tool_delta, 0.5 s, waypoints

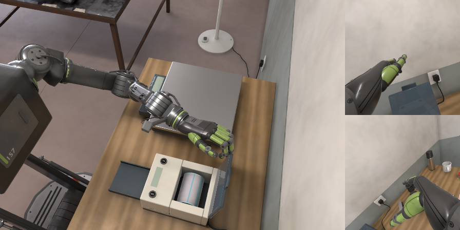R -168 587 69, 83 49 26, 27 5 -96, 96, tips 15 -12 123, 21 106 124, 4 106 125, -13 107 122, -28 104 102. L 110 724 364, 43 65 -62, -73 66 18, 0, tips 64 -96 80, 23 -81 105, 5 -84 111, -13 -79 105, -31 -68 91. Camera 1003, -1 81 58, 100 1 0

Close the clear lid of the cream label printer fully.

R500500500500500500500 L497491564496487535500t499500500i500500500m500500500l500500500
